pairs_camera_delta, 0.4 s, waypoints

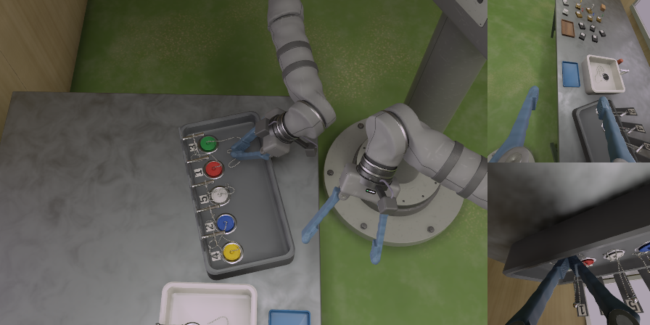R -13 -25 1383, -62 30 72, -7 90 -43, 0. L 185 158 1101, -29 84 45, -95 -29 -6, 124. Camera 1278, -3 -43 -90

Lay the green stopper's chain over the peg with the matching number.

R: position x=-20 y=-59 z=-122 rotation rx=-2.8 ry=-2.7 rz=+1.3 | L: position x=-1 y=+0 z=+0
